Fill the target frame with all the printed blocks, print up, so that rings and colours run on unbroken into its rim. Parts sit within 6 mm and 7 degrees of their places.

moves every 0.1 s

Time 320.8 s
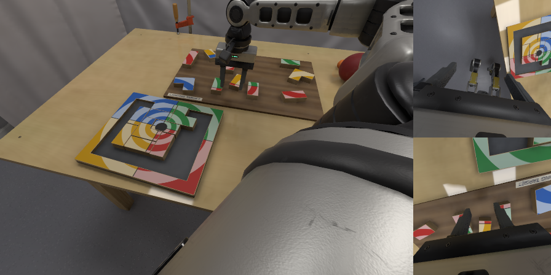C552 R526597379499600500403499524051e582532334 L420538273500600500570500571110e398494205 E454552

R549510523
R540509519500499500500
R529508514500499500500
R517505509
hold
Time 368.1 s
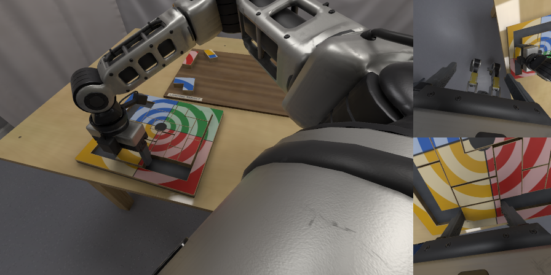C552 R453608315500600500596500471080e514527344 L420539273500600500570500571110e398494205 E454552

hold
hold
R500491500
R500475500
R505471504
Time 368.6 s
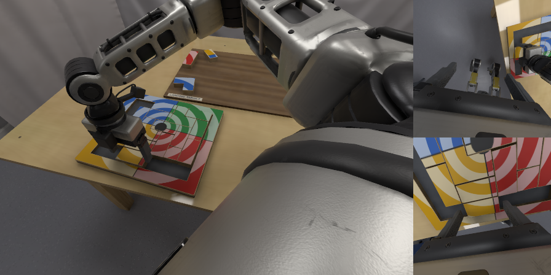C552 R453604315500600500596500471091e516525344 L420539273500600500570500571110e398494205 E454552

R515482510500501500500e519488504
R529493520501502499500e532492507
R542496529502503499500e546495508
R551496534503503499500e558499507
R553496535503503499500e559500502
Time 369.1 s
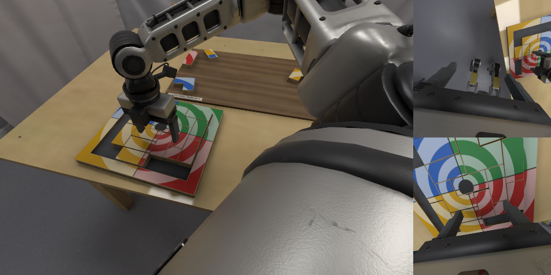C552 R473597328500600503594501467091e536521347 L420538273500600500570500571110e398494205 E454552

R553496535503503498500
R553497536503504498500
R554497536502504498500
R553498536502503498500
R553498535503503498500
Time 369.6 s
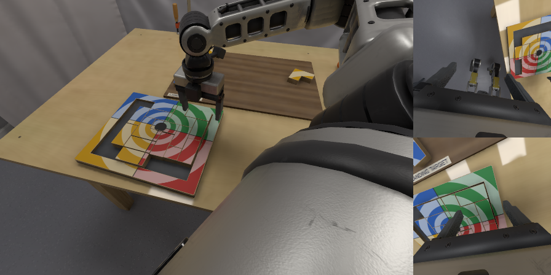C552 R501596347503600507592500461091e568526342 L420538273500600500570500571110e398494205 E454552

R553499535503504498500
R553499536503504498500
R553500537503503498500
R553500536503503498500
R554501535503504498500
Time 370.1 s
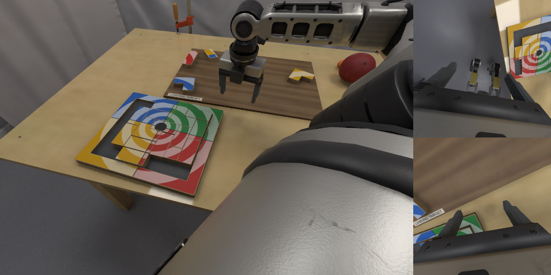C552 R530596366506599512589500455091e589534328 L420538273500600500570500571110e398494205 E454552

R554501536503504498500e521514477
R553502536503503499500e516515481
R552502536503503499500
R553503535503504498500
R553503535503504498500
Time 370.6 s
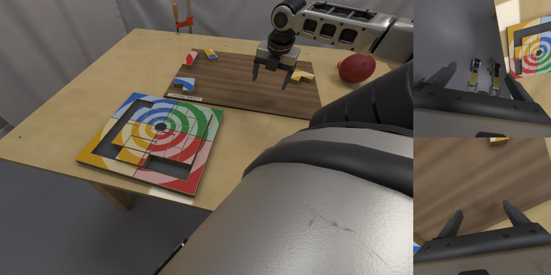C552 R558597384509598515586500449091e597540319 L420539273500600500570500571110e398494205 E454552

R553503536503503498500
R553504536503503498500
R552504536503503498500e494500507
R551505536503504498500
R548505535503504498500
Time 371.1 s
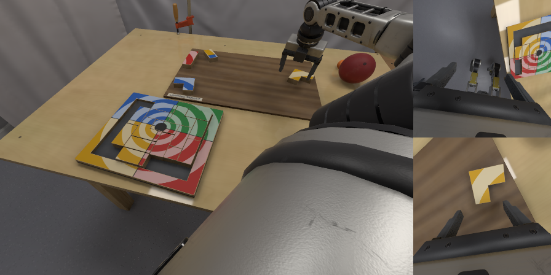C552 R587600403513597518583500444091e595539322 L420539273500600500570500571110e398494205 E454552

R541504529503503498500
R529502521
R517501514502501499500
hold
R501500502501500499500
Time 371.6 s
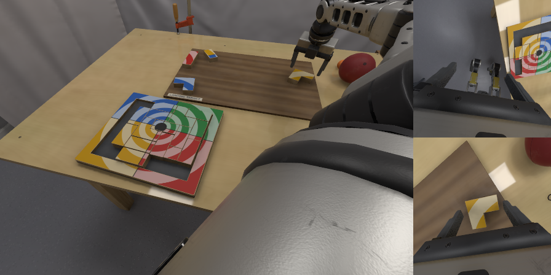C552 R598601410515597520581500442091e589535328 L420539273500600500570500571110e398494205 E454552

hold
hold
R500507501
R501513501
R501514500500501500500
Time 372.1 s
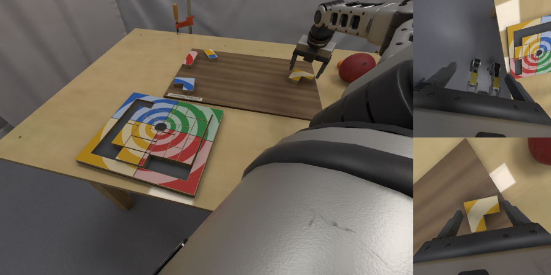C552 R598604411515597521581500442091e589535329 L420539273500600500570500571110e398494205 E454552

R500510500
R500505500
R500502500
hold
hold
R500500500500500500460
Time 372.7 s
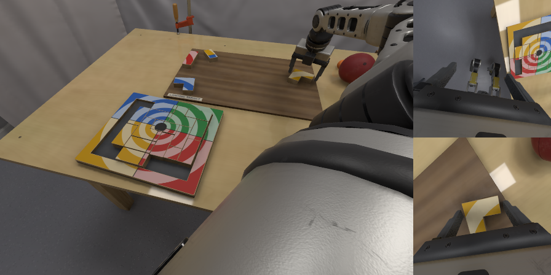C552 R598607411515597521581500441091e588535329 L420539273500600500570500571110e398494205 E454552

R500500500500500500460
R500500500500500500460
R500500500500500500490
R500498500500500500490
R500486500500500500490
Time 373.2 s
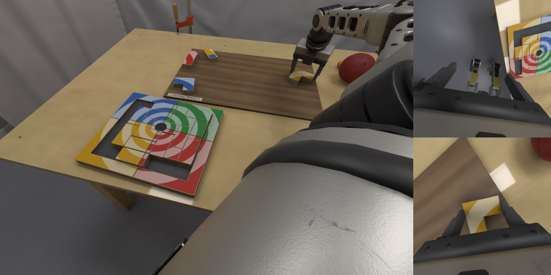C552 R598606411515597521581500441078e588535329 L420539273500600500570500571110e398494205 E454552

R498474499500499500500
R489478493500496501500
R478489487500492500500
R464494479500487500500
R452494473500482500500
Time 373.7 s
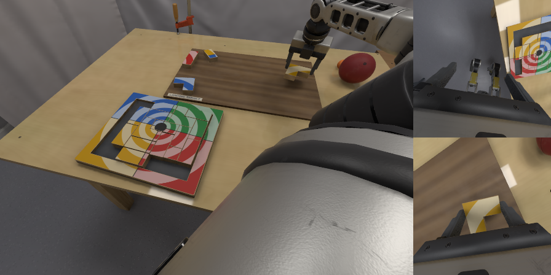C552 R586597404512596523589500454078e595538322 L420539273500600500570500571110e398494205 E454552

R446493469500480500500
R445494468500480501500
R445495468499480501500
R445496469499479500500
R444497468499479500500
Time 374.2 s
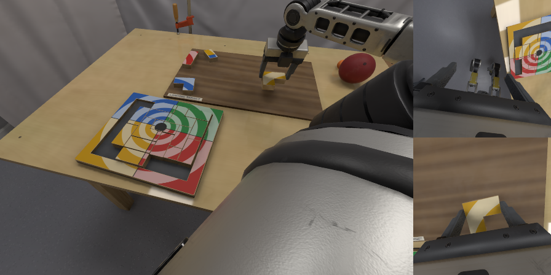C552 R557594387503596527599499490078e600540316 L420539273500600500570500571110e398494205 E454552

R444498468499480501500e496501505
R444499468499480501500
R444499468499479500500
R445499467499479500500
R445499468499480500500
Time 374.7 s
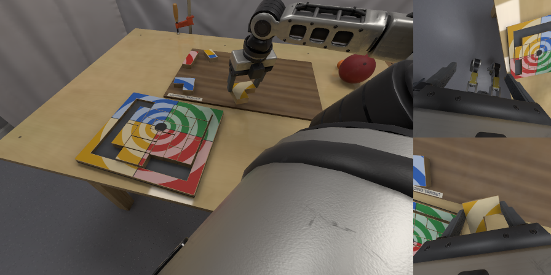C552 R528593370493596525596499527078e596538321 L420539273500600500570500571110e398494205 E454552

R445500468499480500500
R445501467500480501500
R445501467500480501500
R446502467499480500500
R445503468499480500500e457483527
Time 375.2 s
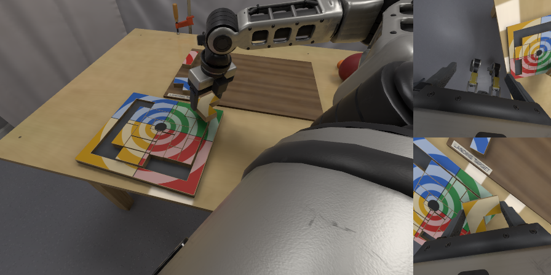C552 R502594355486597521582499557078e581531335 L420539273500600500570500571110e398494205 E454552

R446503468500480501500
R449502470500481501500
R453504471500482500500
R463504478500486500500
R475502485500491501500
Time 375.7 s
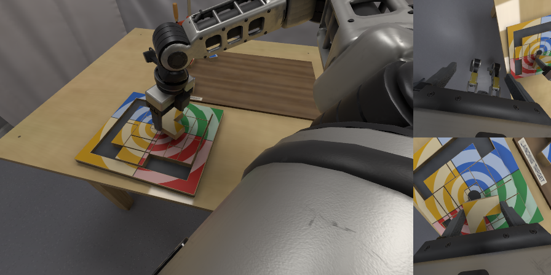C552 R476595340480597516559499581078e556525345 L420538273500600500570500571110e398494205 E454552

R488500493500496501500
hold
hold
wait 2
B499500501
B492500511
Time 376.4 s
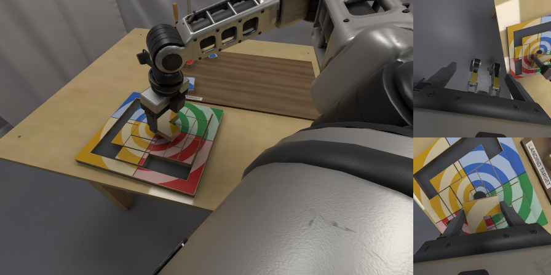C552 R473595338479597515556500583078e553524346 L420538273500600500570500571110e398494205 E454552

B480500527
R500499498 B470499539
R500499498 L501499497 B471499537
B482499523
L499501502 B499500513
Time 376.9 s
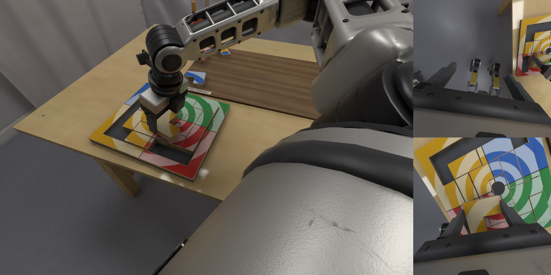C552 R473595338478596515556499583078e552524347 L420538273500600500570500571110e398494205 E454552

R500501502 L499501503 B518500520
R499501501 B534501537
L497501501 B543502551
R498500500 L498501500 B544502554
B537502546
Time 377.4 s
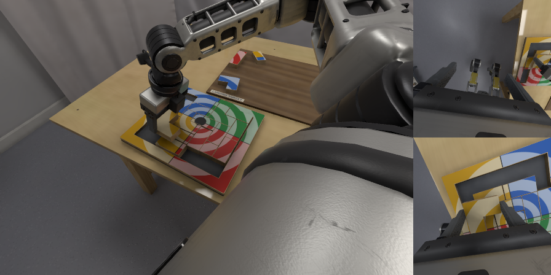C552 R473596338479597515556500583078e553524346 L420538273500600500570500571110e398494205 E454552

R500499500500499500500 B523501529
hold
R503499499500500501500
L502499500
hold
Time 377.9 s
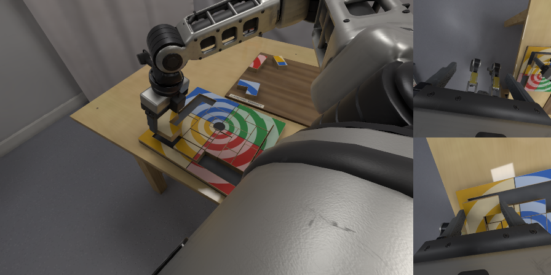C552 R473595338478596515556500583078e553525346 L420538273500600500570500571110e398494205 E454552

hold
hold
R497507500
R494513501
R496512501
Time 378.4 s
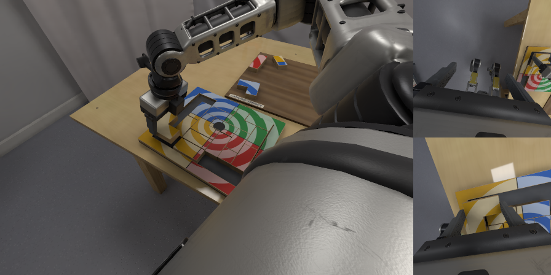C552 R472598338478597515556500583078e551525347 L420538273500600500570500571110e398494205 E454552

R499506500
R500506500
R500507500
R503506501
R505503501
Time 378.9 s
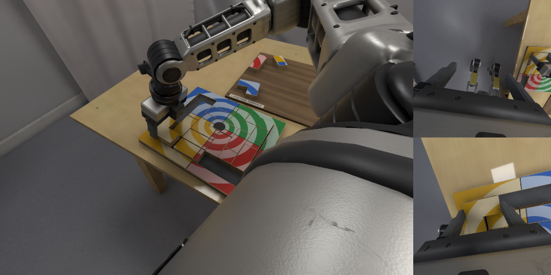C552 R472602338478597515556500583078e551527347 L420538273500600500570500571110e398494205 E454552

R504502500
R501502500
R500504500
R500505500
R499506500
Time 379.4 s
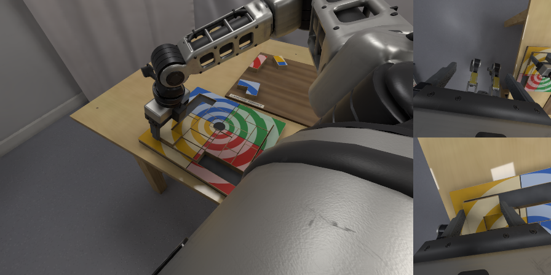C552 R473604338478597515556500583078e551528347 L420538273500600500570500571110e398494205 E454552

R498505500
R499504500
R500502500
hold
hold
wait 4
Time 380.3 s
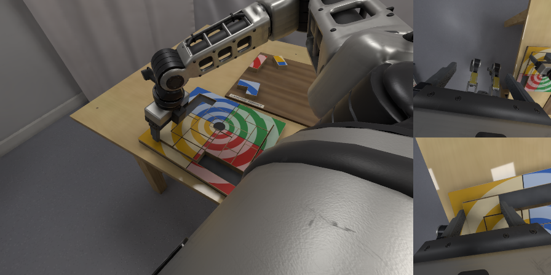C552 R473606338478597515556500583078e551529347 L420538273500600500570500571110e398494205 E454552

R500500499500500500513
hold
hold
hold
R501493500
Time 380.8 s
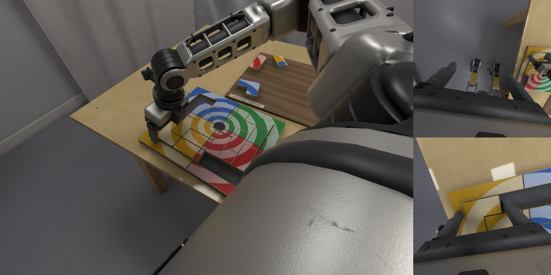C552 R473606338478597515556500583091e551529347 L420538273500600500570500571110e398494205 E454552

R501479500
R505476504500505499500
R513486511498514498500
R525495521496525497500
R537496531495537496500e524499494
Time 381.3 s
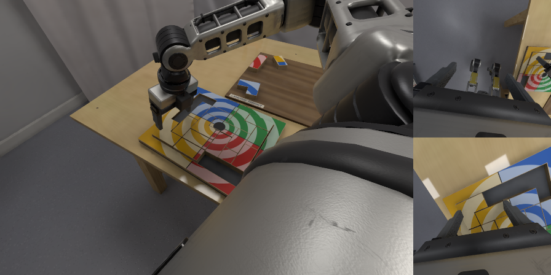C552 R481598344486598516576501565091e556527346 L420538273500600500570500571110e398494205 E454552

R544495535493544495500e527499492
R545496536492546496500e527502491
R545497536491547498500
R544496536491547499500
R544498535491546500500
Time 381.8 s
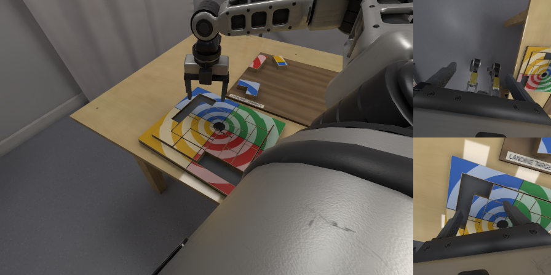C552 R502596362499600506600501493091e571528340 L420538273500600500570500571110e398494205 E454552

R542499535492546502500
R542499535492546504500
R541499535493546505500
R541499536494546506500
R540500537495546507500
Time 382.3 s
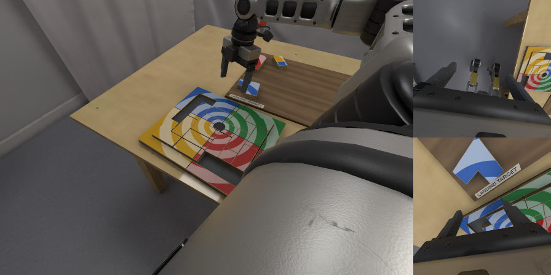C552 R524595380491599494559501420091e582532334 L420538273500600500570500571110e398494205 E454552

R540501539496546508500
R540502539498546508500
R540502540500546508500
R541502540501546508500
R542503541502546508500
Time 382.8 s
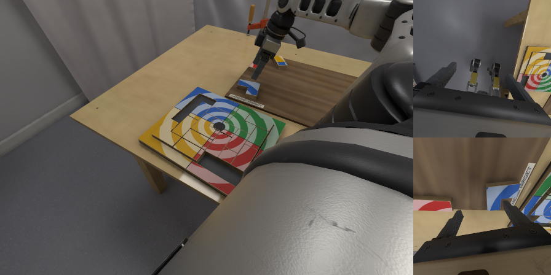C552 R546596401475597506477500403091e586533331 L420538273500600500570500571110e398494205 E454552

R542503541504546508500
R543504542506546507500
R544504542507546506500
R543505541507545505500
R542505539508543504500e484499512 Le500500499
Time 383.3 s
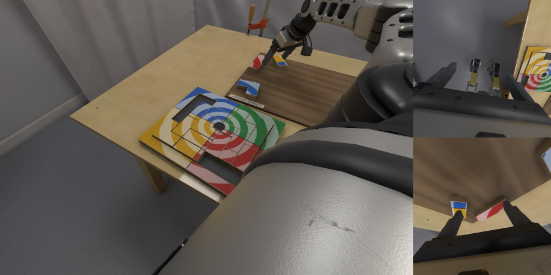C552 R572599425483591538408499460091e584534333 L420538273500600500570500571110e398494205 E454552

R536505533507536502500
R526501525506526500500
R515502514503515499500
R506501506502506500500
R501501501
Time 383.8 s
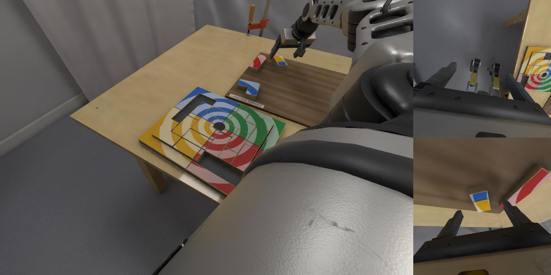C552 R582599434496587549400499494091e577535338 L420538273500600500570500571110e398494205 E454552

hold
hold
R500500500500500499460
hold
hold
